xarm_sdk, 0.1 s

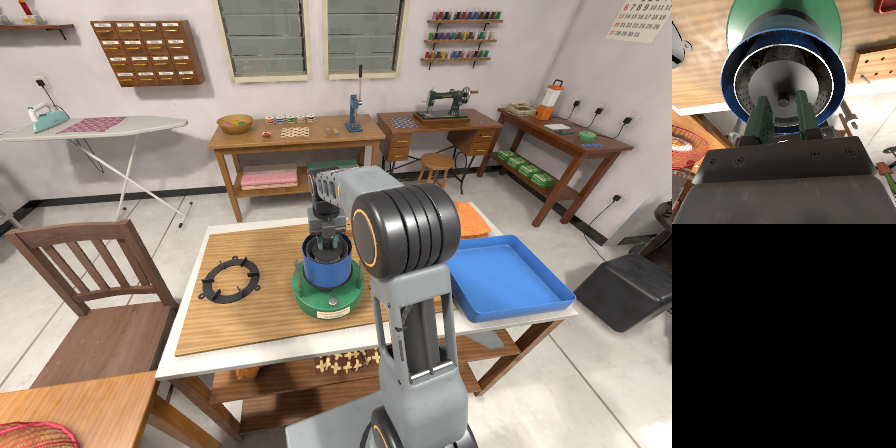R 526 2 240, -1 1 -100, -14 -99 -1, 30. Base. Camera 21 140 744, 73 -24 -64, -31 -95 0
arm.set_servo_cartesian([526.1, 1.8, 240.1, -179.7, 0.4, -7.9])
arm.set_gripper_position(268)
base.move(0.0, 0.0, 0.0)

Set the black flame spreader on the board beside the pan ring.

arm.set_servo_cartesian([525.7, 2.0, 227.8, -179.7, 0.3, -7.9])
